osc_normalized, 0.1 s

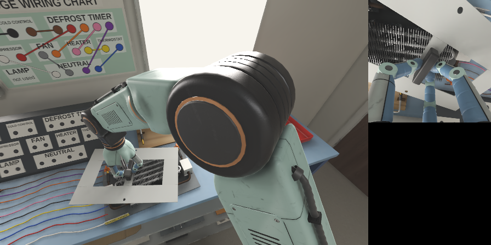R 408 286 108, 0 0 -100, 27 96 0, 7, tips 0 -22 146, 4 4 145, -5 4 145. Base. Camera 55 185 633, 69 -22 -69, -30 -95 0

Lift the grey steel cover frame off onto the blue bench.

[-0.001, 0.090, 0.001, 0.005, -0.002, -0.115, 0.46, 0.000, 0.000, 0.000, 0.000, 0.000, 0.000, 0.000, 0.000, 0.000, 0.000, 0.000, 0.000]
